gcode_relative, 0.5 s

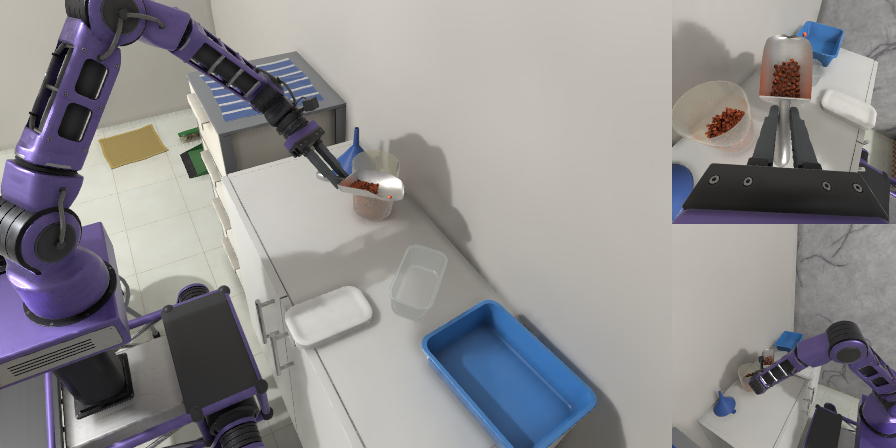R 578 22 159, 38 -74 -55, -89 -45 0, 16. Camera 223 -680 799, 31 64 -70, 90 -44 1

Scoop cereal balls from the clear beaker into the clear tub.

G91 G1 X7.7 Y-73.7 Z-47.5 A2.3 B3.0 C0.2 S0.0
